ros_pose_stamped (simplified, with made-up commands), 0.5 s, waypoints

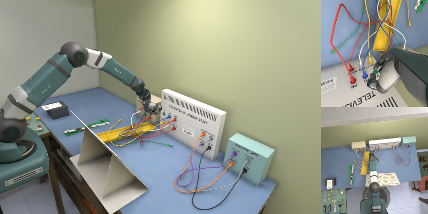R 766 -27 176, 73 -50 -47, 0 68 -73, 4, tips 17 33 107, 18 61 108, 6 43 74. Base. Camera 16 -795 720, 63 65 -43, 73 -68 5
pose: {position: {x: 0.7663, y: -0.0265, z: 0.1755}, orientation: {x: -0.158, y: 0.841, z: -0.367, w: 0.364}}
gripper: {position: 0.0041}
thumb: {thumb_x: 0.0172, thumb_y: 0.0328, thumb_z: 0.1066}
index: {index_x: 0.0184, index_y: 0.0606, index_z: 0.1079}
middle: {middle_x: 0.0063, middle_y: 0.0432, middle_z: 0.0739}
base: {forward: 0.0000, left: 0.0000, turn_left: 0.000}

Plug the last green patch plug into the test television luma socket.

pose: {position: {x: 0.7119, y: -0.0283, z: 0.1574}, orientation: {x: 0.104, y: 0.888, z: -0.300, w: 0.334}}
gripper: {position: 0.0014}
thumb: {thumb_x: 0.0179, thumb_y: 0.0340, thumb_z: 0.1064}
index: {index_x: 0.0179, index_y: 0.0601, index_z: 0.1077}
middle: {middle_x: 0.0063, middle_y: 0.0434, middle_z: 0.0739}
base: {forward: 0.0002, left: 0.0000, turn_left: 0.000}
